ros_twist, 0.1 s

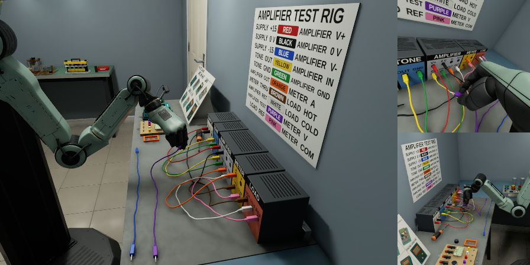R 488 336 129, 7 24 -97, 96 -28 0, 0, tips 19 45 148, 24 69 151, 8 54 76, -13 52 67. Base. Camera 944 -334 576, -44 78 -44, 87 49 1

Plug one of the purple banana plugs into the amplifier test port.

twist: {linear: {x: 0.183, y: -0.043, z: 0.013}, angular: {x: 0.10, y: -0.03, z: -0.69}}
gripper: {position: 0.000}
thumb: {thumb_x: 0.000, thumb_y: 0.000, thumb_z: 0.000}
index: {index_x: 0.000, index_y: 0.000, index_z: 0.000}
middle: {middle_x: 0.000, middle_y: 0.000, middle_z: 0.000}
ring: {ring_x: 0.000, ring_y: 0.000, ring_z: 0.000}
cmd_vel: {linear: {x: 0.000, y: 0.000}, angular: {z: 0.00}}
